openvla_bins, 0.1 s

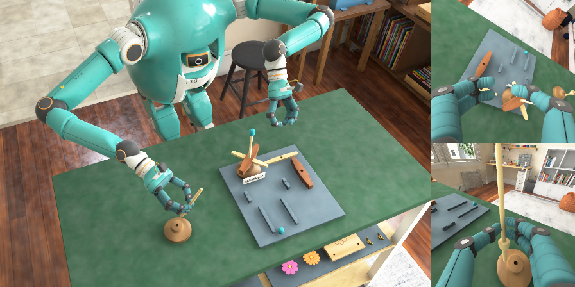R -80 176 1112, 76 64 -10, -55 55 -63, 2, tips 0 -10 145, 12 10 147, -12 10 147. L 216 -55 1233, 15 98 16, -73 22 -65, 24, tips 0 21 130, 12 -20 131, -12 -20 131. Base. Camera 1864, 0 -67 -74

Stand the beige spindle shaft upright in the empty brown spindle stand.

123 129 127 124 139 119 0 128 128 128 128 128 128 128 128 128 128 128 128 128 128 128 49 128 128 128 128 128 128 128 128 128 128 128 128
